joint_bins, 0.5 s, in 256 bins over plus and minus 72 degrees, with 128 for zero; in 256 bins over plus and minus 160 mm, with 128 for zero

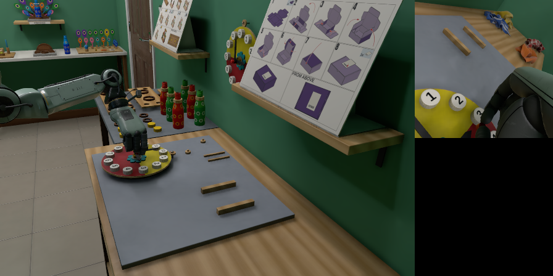R joints 14 4 92 -38 -99 93, 446 -225 89, 0 -1 -100, -38 -93 1, 0, tips 22 41 129, 25 67 131, 8 53 79, -14 51 70. Torso joints 786. Base. Camera -303 -932 610, 79 45 -42, 51 -86 2

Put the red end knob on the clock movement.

118 134 119 129 124 138 0 128 128 128 128 128 128 128 128 128 128 128 128 128 128 128 128
